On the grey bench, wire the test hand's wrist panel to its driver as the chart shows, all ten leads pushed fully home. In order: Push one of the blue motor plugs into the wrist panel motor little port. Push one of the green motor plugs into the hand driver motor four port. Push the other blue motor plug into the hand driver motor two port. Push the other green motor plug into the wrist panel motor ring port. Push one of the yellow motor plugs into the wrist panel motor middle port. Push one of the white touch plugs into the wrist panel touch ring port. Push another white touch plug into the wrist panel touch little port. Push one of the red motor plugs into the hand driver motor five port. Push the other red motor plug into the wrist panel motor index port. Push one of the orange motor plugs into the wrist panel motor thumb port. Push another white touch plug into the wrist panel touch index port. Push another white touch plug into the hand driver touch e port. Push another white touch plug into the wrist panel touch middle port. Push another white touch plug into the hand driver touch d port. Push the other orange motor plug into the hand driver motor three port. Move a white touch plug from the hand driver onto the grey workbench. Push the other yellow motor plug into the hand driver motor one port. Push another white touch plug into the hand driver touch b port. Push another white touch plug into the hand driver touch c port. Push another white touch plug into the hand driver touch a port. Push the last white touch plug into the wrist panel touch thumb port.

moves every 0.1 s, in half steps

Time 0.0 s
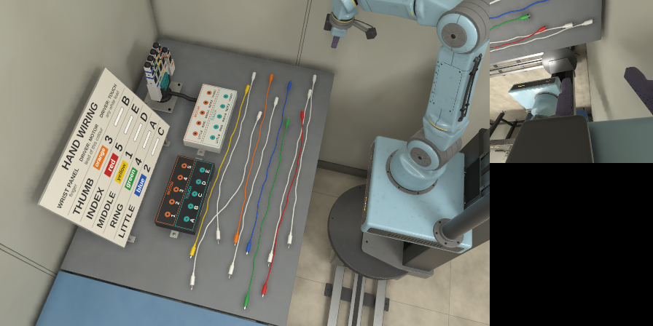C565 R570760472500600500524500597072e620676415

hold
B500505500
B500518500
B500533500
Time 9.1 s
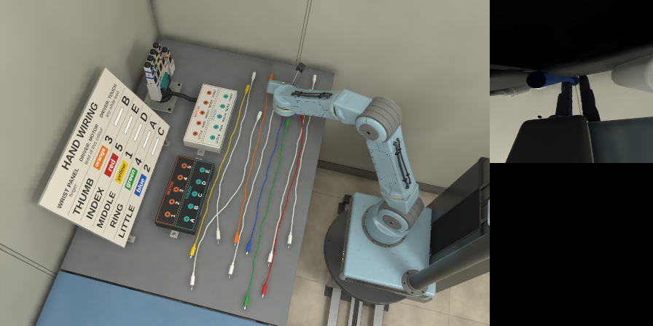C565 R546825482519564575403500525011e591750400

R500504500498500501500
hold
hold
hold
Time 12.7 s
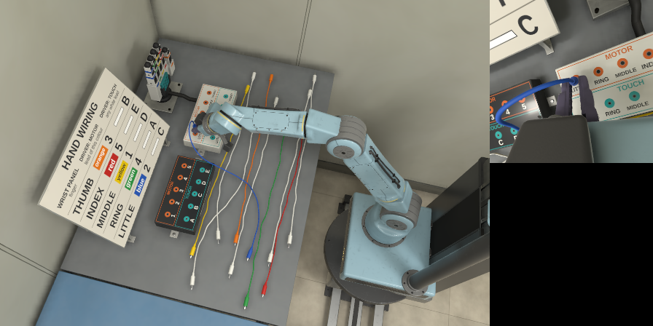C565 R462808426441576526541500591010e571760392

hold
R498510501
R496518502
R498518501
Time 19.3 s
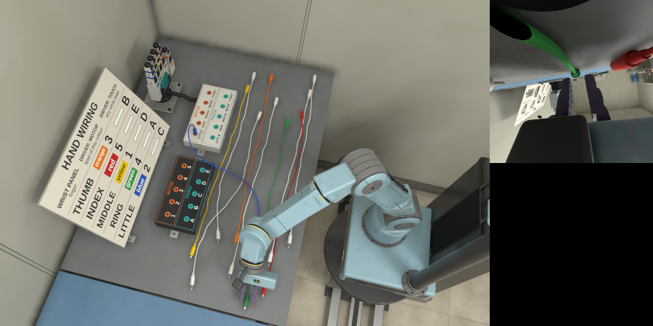C565 R501824295481565426597500476019e577753363

R499520498
R500512500
hold
hold
R500502500500500500481
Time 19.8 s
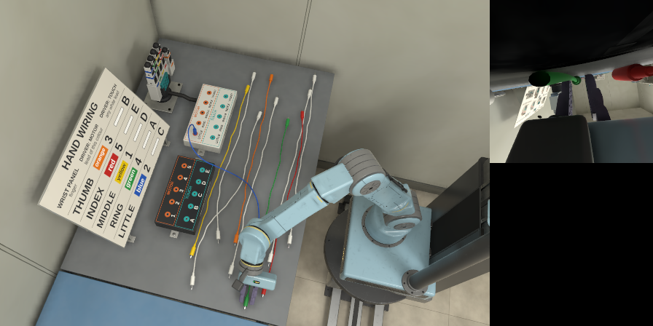C565 R501825294481564426597500476019e576753363

hold
hold
hold
hold
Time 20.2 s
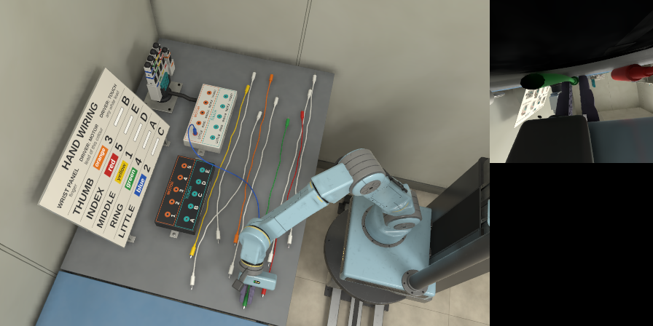C565 R501825294482564426597500476011e576753363

hold
hold
hold
R498478501507496505500
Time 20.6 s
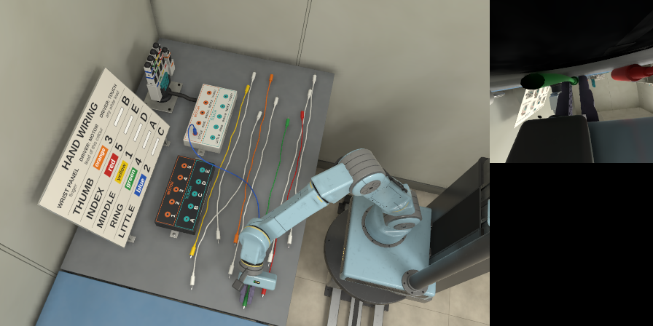C565 R501825295482565426597500476010e576753363

R495452507515490510500
R484440529525480516500
R468444559533474518500
R457454579538472520500
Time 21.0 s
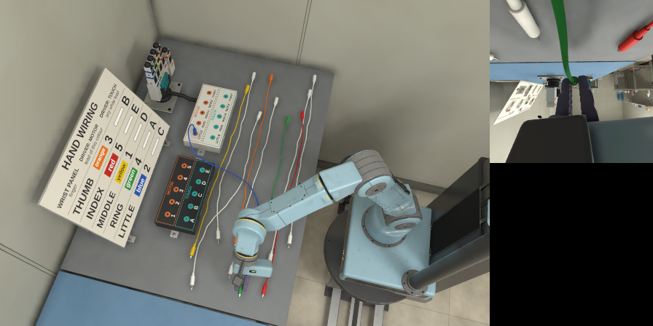C565 R497814301484574435599513490010e579751361

R451464589539472522500
R447470594539470522500
R448470595538470523500
R448470593538470523500
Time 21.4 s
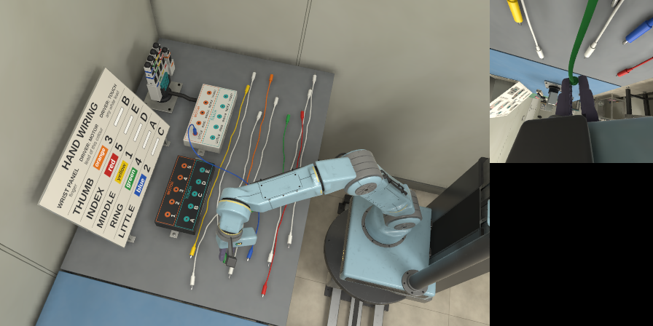C565 R487807321483588455594528519010e575754363

R449472590538472523500
R448476595539472522500
R449480594539470522500
R448488593538470523500
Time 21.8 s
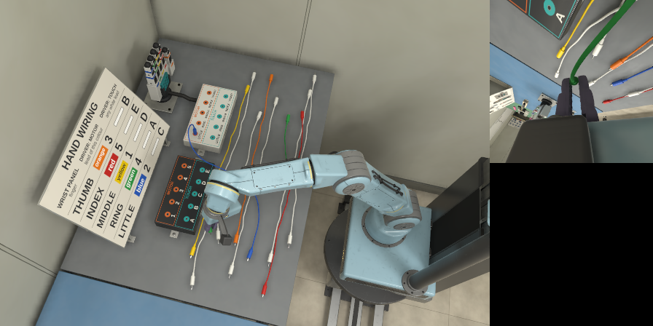C565 R475801343475594479580533551010e569758365

R448494595538470523500
R447498598538470523500
R447500598540470523500
R448502595539470524500
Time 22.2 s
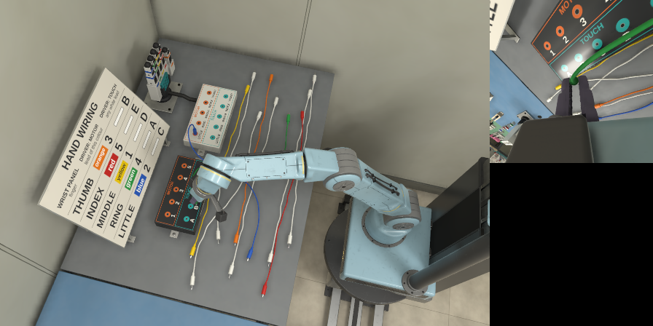C565 R463800364462592499560526576010e565761369

R447502598538470523500
R447502598538470523500
R452504591539470524500
R465516565538472523500
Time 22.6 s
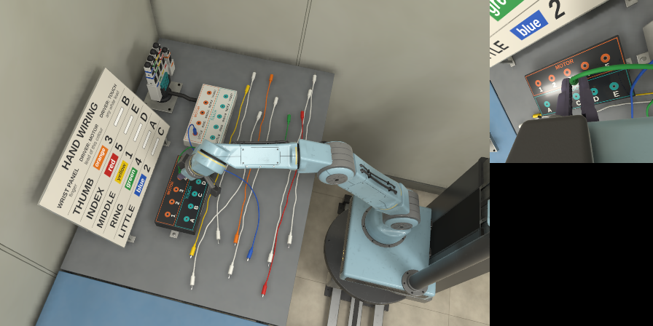C565 R453801384446583513538510592010e562764374

R479526537534476520500
R492534514521484513500
R498536505510492506500
R500524500
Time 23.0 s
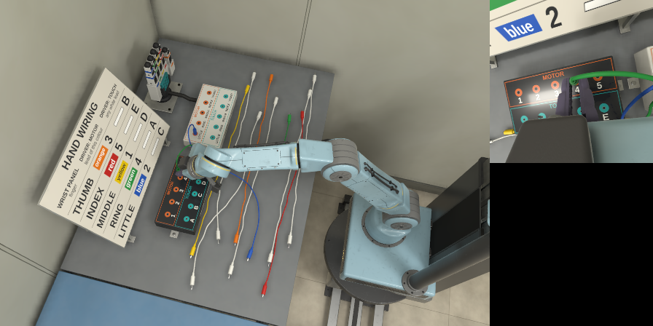C565 R451808387438576518528500596010e565762375

hold
hold
hold
hold
R501508497
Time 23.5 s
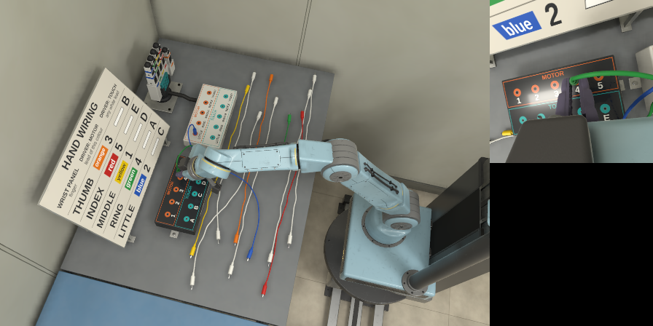C565 R451808387438576518528500596010e565762375

R500516496
R501516497502500499500
R500514500
R500512500
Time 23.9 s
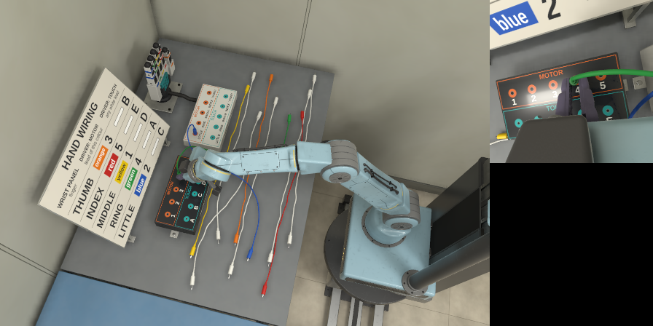C565 R451812386438577519528499596010e564762375

R500512500
R498516501
R498522501
R498526501
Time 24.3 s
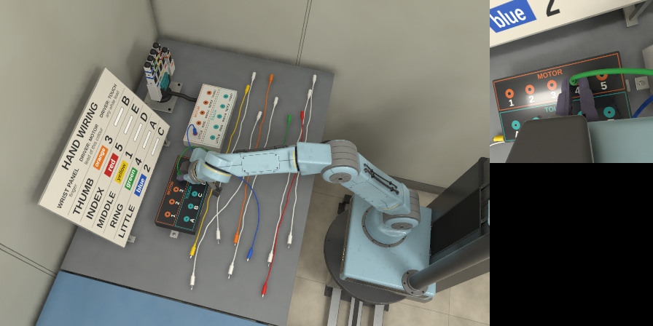C565 R452813386437576519528499596010e564762375

R496528502
R496528502
hold
hold
hold
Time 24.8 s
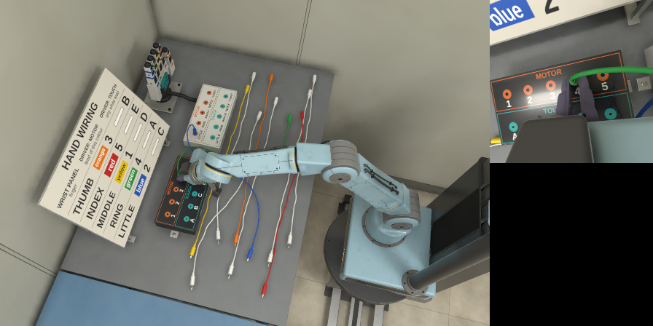C565 R452814386437575519528499596010e564762374

R498510501
R500500500
R500498500
hold
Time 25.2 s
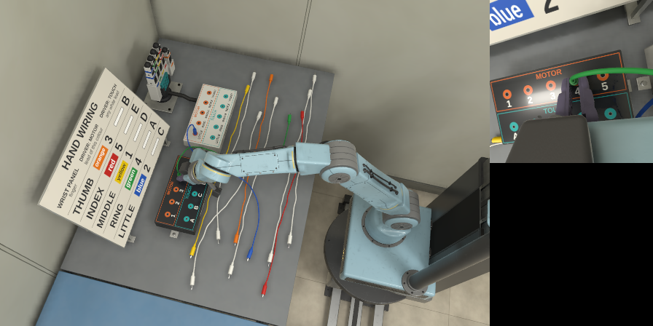C565 R451814386438577519528499596010e564762375

hold
hold
R500498500500500500510
R500498500500500500509
hold
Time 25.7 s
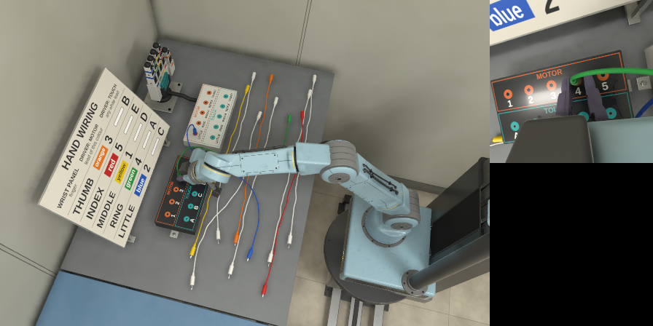C565 R451814386438577519528499596018e564762375

hold
hold
R501498497
R503494494
R514480492
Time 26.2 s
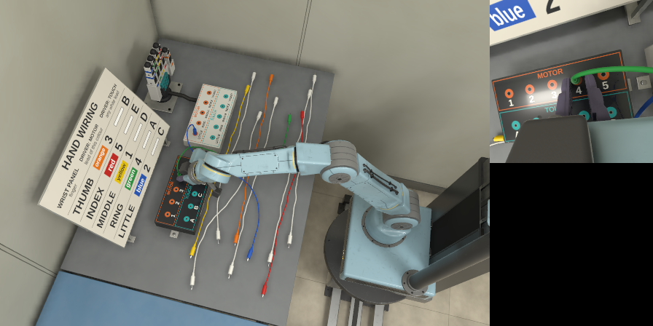C565 R452813385439577519528499596019e564762374

R525464491497502499500
R537460489488508495500
R546468484480516488500
R552478478471524484500
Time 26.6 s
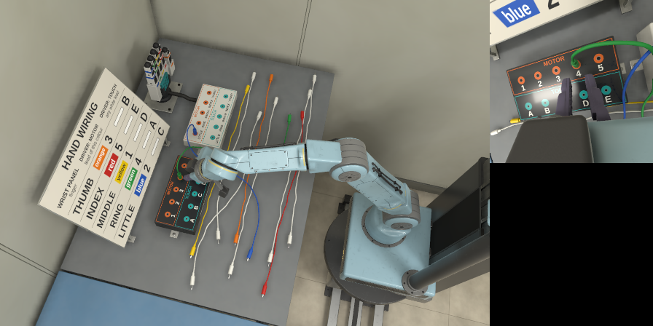C565 R459806383443580516534505594019e570757374

R552488467465528483500
R550496459462530480500
R547500453462530480500
R545500453462530480500
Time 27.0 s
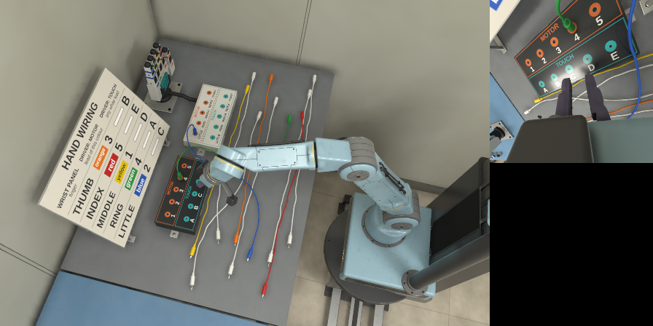C565 R470804375456590505555523580019e574754373

R545500450462530480500
R545502450461530478500
R545502450461530478500
R545500453462530480500
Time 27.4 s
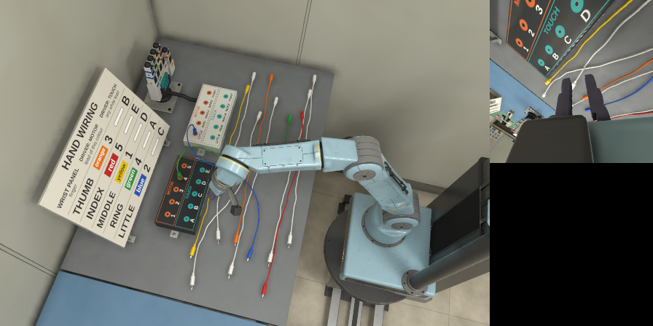C565 R478804366467594489573533560019e578752372

R544502455463530479500
R542504456463528479500
R544504455462530480500
R544502455463530482500e527486512
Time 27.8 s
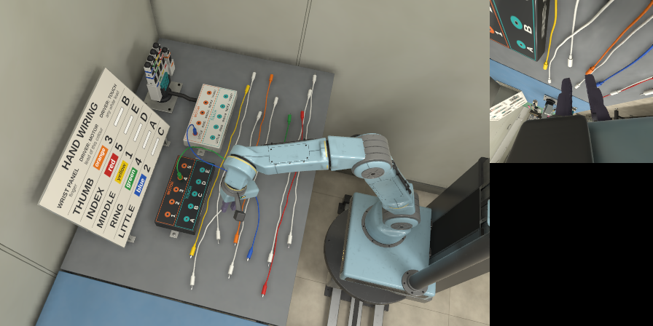C565 R488804356476592470588534532019e583749373

R542504456463530482500e526486511
R541506459462528480500
R542504456462528480500
R541504459463530482500
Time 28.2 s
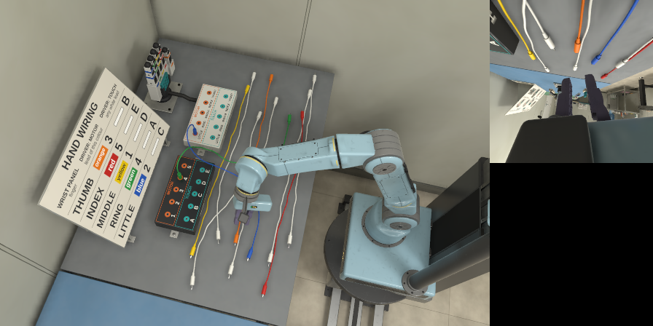C565 R497805346479584450597526502019e589746374

R541508459464530481500
R535520465464528481500
R525532475466524484500
R514542488473520488500
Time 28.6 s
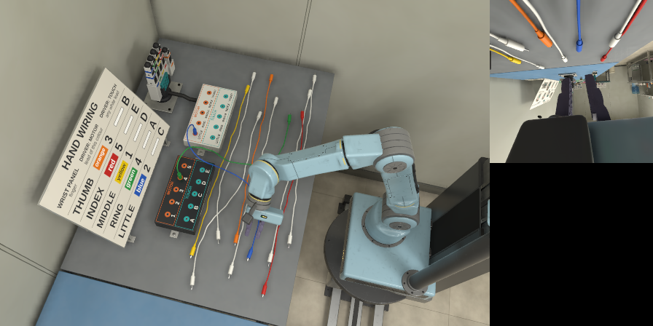C565 R505809338476569432596507473019e594744374

R505540497481514490500
R500526500490508494500
hold
hold
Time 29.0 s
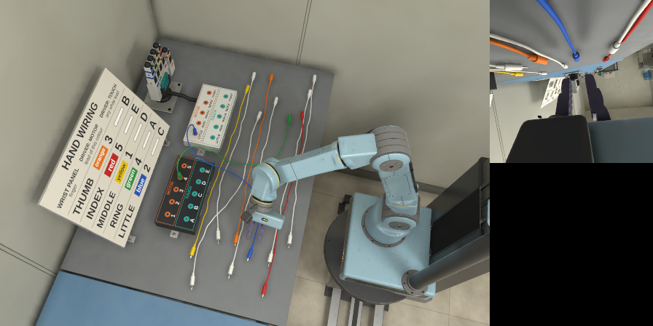C565 R506815337473564428594500465019e593744375

hold
hold
R497510486
R496522472
R494530464500502500500
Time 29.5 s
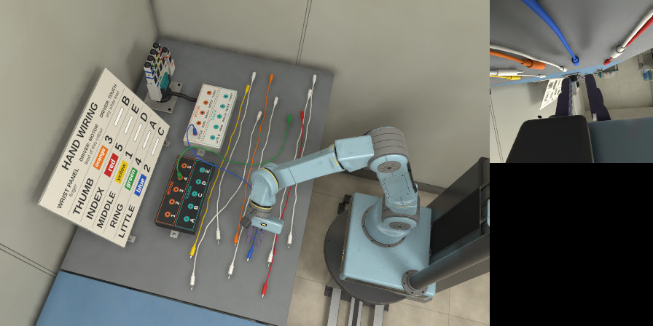C565 R505818333473564428594500465019e591745375

R494528469
R494528476500502500500
R497524486
R499520494
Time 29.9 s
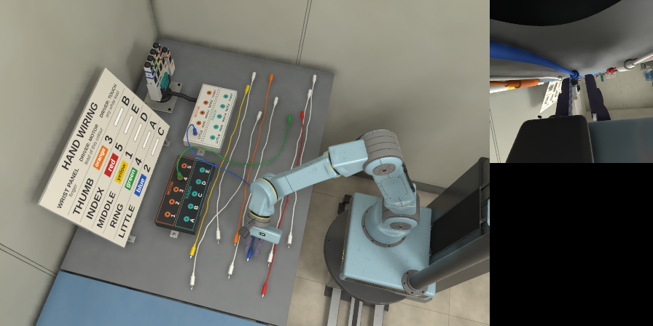C565 R504824329472564428593500464019e587747373

R499518498
R498512501
hold
hold
R500504500500500500480
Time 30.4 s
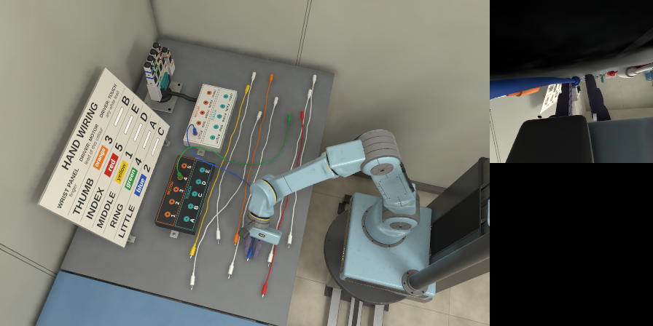C565 R504825329472564428593500464019e586747374

hold
R498504501503500501500
hold
hold
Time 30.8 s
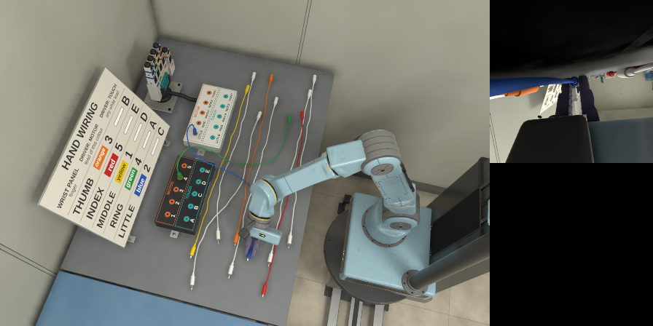C565 R505825329473564428593500464011e586747374

hold
hold
hold
R496480502507496505500
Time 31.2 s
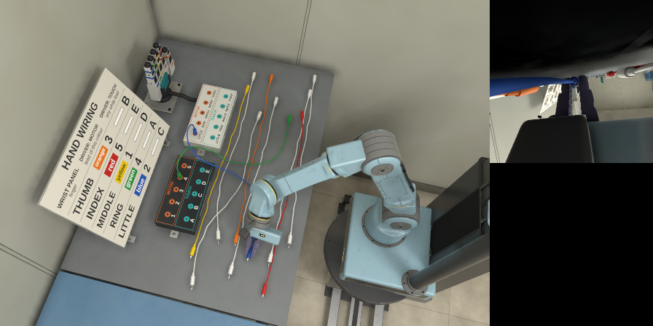C565 R504825329473565429594500465010e586747374

R495454503516488509500
R481438511526478513500
R462442523535472517500
R448454533540470519500
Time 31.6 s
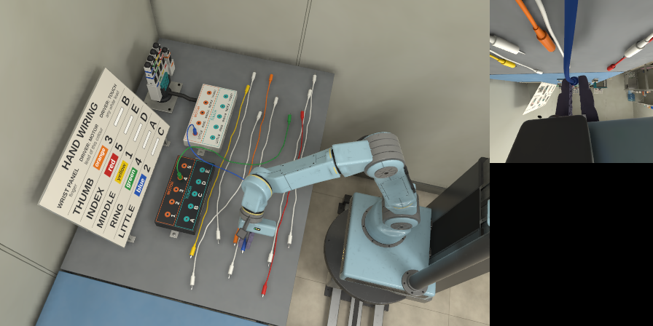C565 R500814332476574437597514480010e588746371

R444462535540470519500
R438468537540468519500
R441468537539468522500
R441470537539468522500
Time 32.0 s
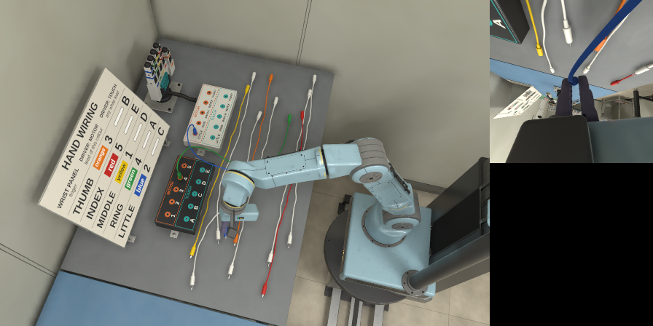C565 R486806341477588458594531515010e580751370

R442472536538470520500
R440476536541470521500
R441480537541468521500
R440486536539468522500
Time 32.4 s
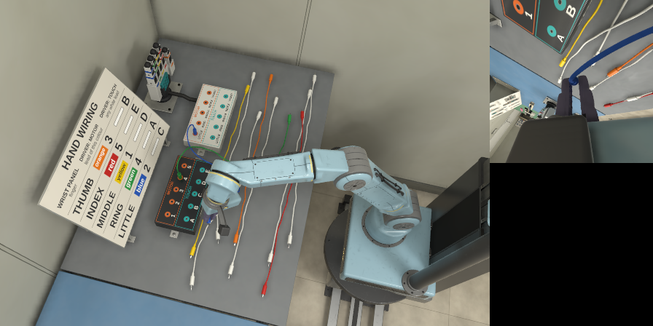C565 R475801347472593477583535543010e570757367

R439494538539468522500
R441498537539468522500
R441500537538470520500
R439502538539468522500
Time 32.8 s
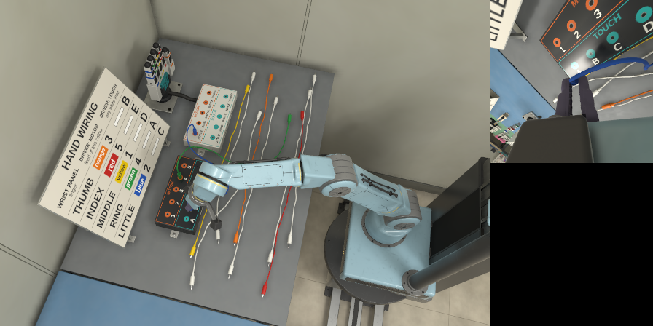C565 R460800357460592499562528574010e562764365

R439502538541468521500
R442502536539468522500
R444506535539468522500
R462518526537472521500
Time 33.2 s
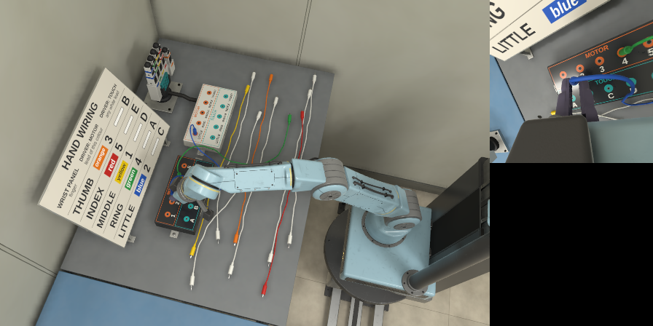C565 R448801365445583514538510592010e557769365

R477534513533474518500
R492540502520482512500
R497538499509492504500
R502524499
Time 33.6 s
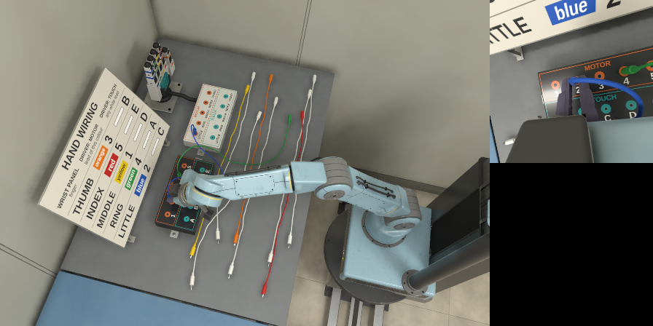C565 R446809366438576518528500596010e559767364

hold
hold
hold
hold
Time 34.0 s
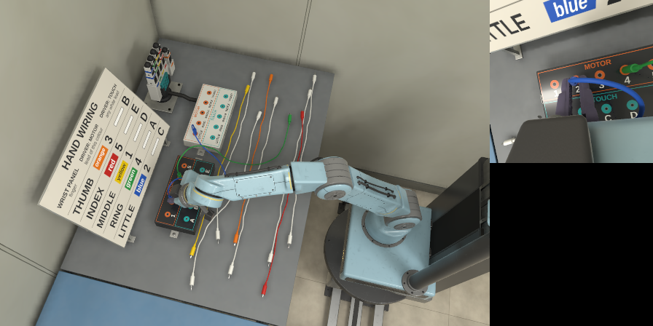C565 R446809366438577518528500596010e560766364

hold
R497504499
R497508499
R499512498
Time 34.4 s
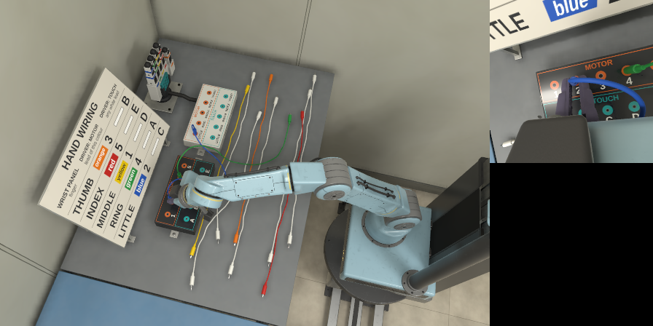C565 R446810366438577518528500596010e559767364

R500510500
R500512500
R500514500
R500516500
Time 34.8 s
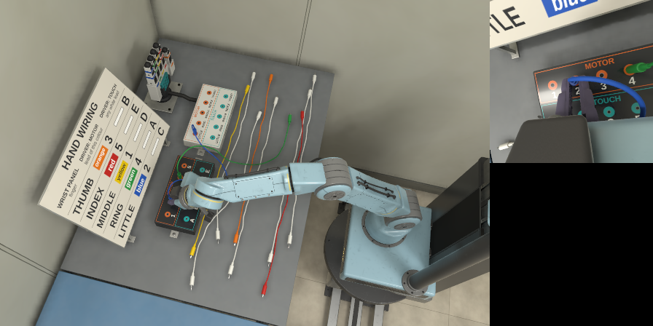C565 R446812366438576518528500596010e559767364

R498520501
R496524500
R496528500
hold
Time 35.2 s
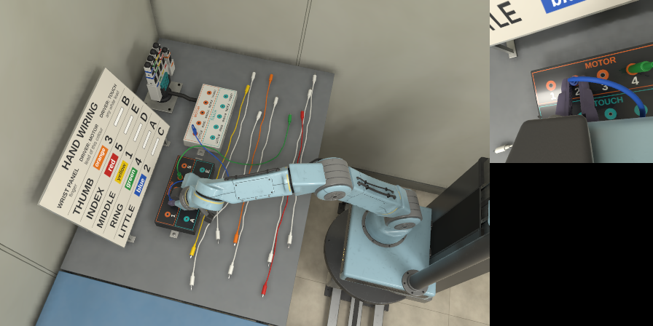C565 R446814366437576518528500596010e559767364

hold
hold
R498508501
R500500500
R500498500
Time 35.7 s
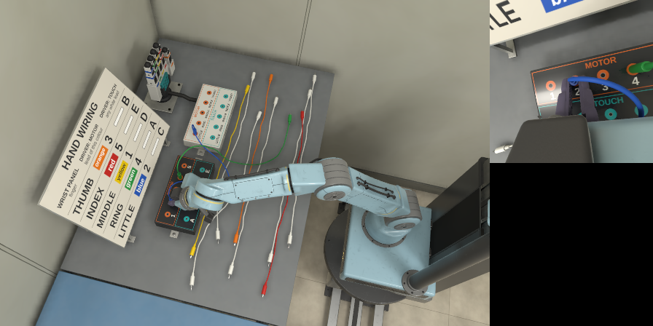C565 R446814366438576518528500596010e559767364

hold
hold
hold
R500498500500500500510
R500498500500500500509
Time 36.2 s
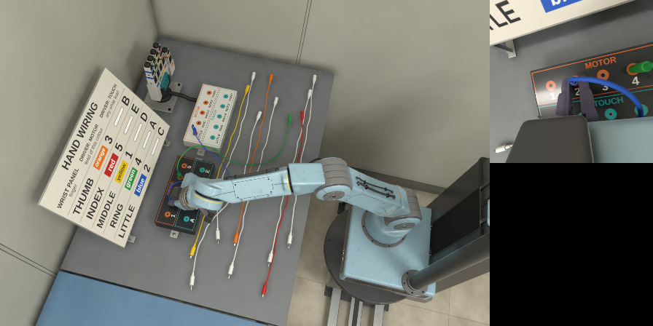C565 R446814366438577518528500596010e559767364

R500498500
hold
hold
R501498497
R503494494
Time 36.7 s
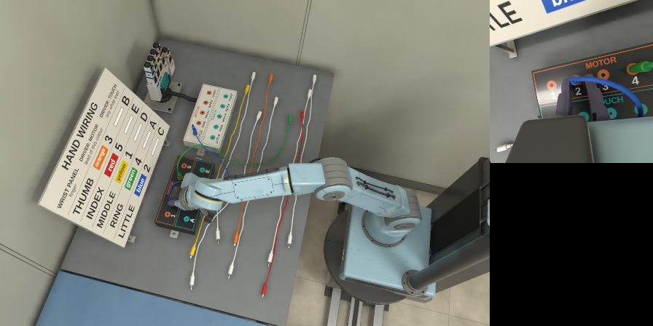C565 R446814365438577518528500596019e559767364

R511478491502500499500
R523462492
R535444490505494493500
R543434490508486486500
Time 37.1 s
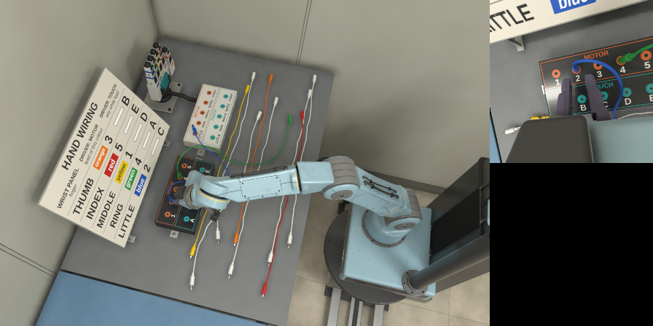C565 R452804363441578518525496597019e563763363

R555432500514478476500
R566438516520474471500
R574462539523472467500
R578486562521470468500
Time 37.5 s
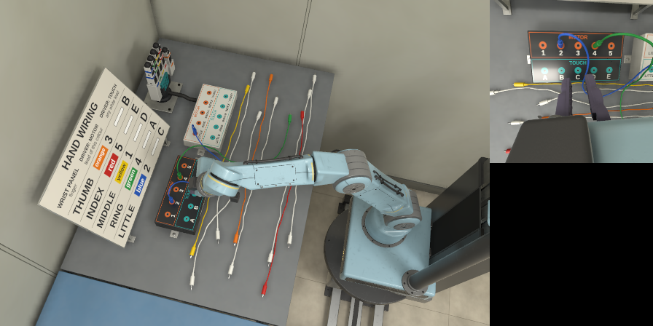C565 R464793367453586520506481598019e570757365

R578500571521472468500
R581502572521472468500
R580504570521472468500
R580502575521472468500
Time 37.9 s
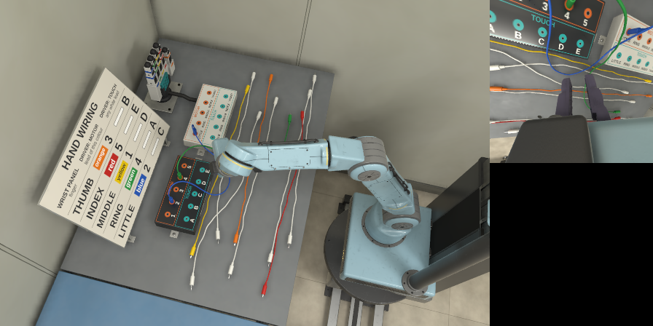C565 R484794384471592526476467591019e579751371

R580502575521472468500
R580504575521472468500
R580508575523472467500
R580510575523472467500
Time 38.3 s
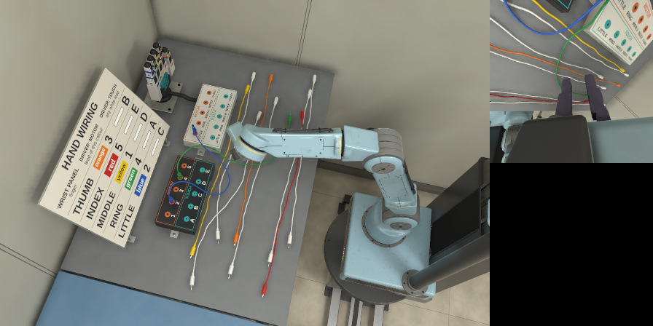C565 R501795400487592536449463577019e589746374

R578516571523472467500
R579520573523472467500
R575522570523472467500
R577522574522470465500
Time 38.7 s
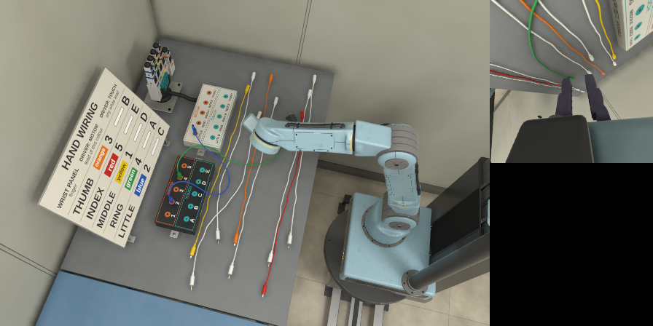C565 R519799416501587549425468558019e597743376

R576522572522470465500
R575522570521472468500
R575522570522472470500
R575524573523472467500
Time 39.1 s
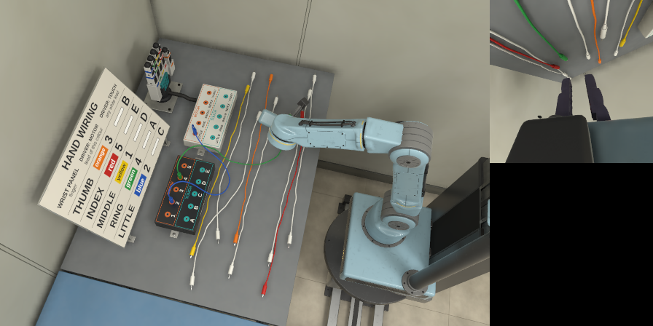C565 R536804432508577563408481535019e605740376

R562530559521472468500
R545540544520474471500
R524546523517478477500
R507544508511484483500
